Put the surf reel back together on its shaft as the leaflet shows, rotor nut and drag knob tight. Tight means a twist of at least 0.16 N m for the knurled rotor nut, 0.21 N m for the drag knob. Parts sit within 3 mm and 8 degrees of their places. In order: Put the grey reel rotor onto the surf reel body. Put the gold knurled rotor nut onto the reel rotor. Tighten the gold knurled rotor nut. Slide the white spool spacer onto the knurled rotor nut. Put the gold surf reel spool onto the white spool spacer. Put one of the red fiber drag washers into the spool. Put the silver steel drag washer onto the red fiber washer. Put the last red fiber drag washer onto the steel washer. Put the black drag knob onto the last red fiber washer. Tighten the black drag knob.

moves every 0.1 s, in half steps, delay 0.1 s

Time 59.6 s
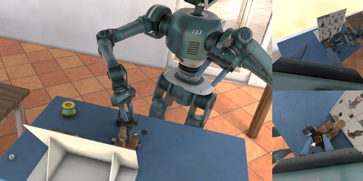C534 R512703491534592479447500415033e477650577 L579637473443570458441500581068e668645482

R502514505498426499500
R501510503500454500500
hold
hold
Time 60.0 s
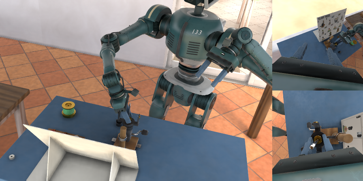C534 R512705492541591496489501401033e483651569 L579637473443570458441500581068e668645482

hold
R498500499500500500467
hold
hold
hold
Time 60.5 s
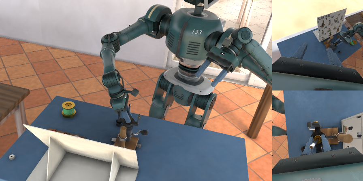C534 R512705492540591496489501401026e484651569 L578637473443570458442500581068e668645482

R501500498500510500500
R501500498500534500500
R500500496499560502500
R500500496499582502500
